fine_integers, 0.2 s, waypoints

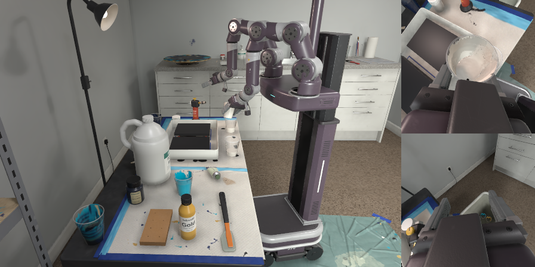R 358 -548 212, 57 -68 -46, -77 -64 0, 86. L 315 -134 145, 38 -57 -73, -93 -24 -29, 61. Base. Camera 682 1255 648, -13 -90 -41, -99 15 -2
35817,-54776,21213,21450,-9995,12947,8617,31501,-13388,14452,20774,-17972,10498,6105,0,0,0

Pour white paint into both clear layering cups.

35833,-54765,21214,21447,-9990,12944,8617,31731,-12611,14808,21025,-17108,10664,5947,-2,0,0
